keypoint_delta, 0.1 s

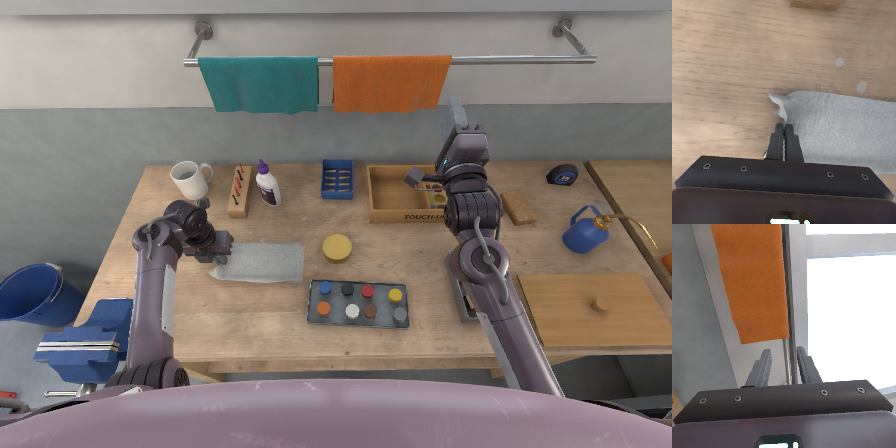R 213 355 485, -1 -17 98, 0 -98 -17, 35. L -310 735 375, 4 100 4, 100 -4 1, 2. Base. Head 0 56. Camera 749, 0 83 56, 100 0 0

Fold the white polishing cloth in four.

R499501501 L503495499502500501493500501 B500500500
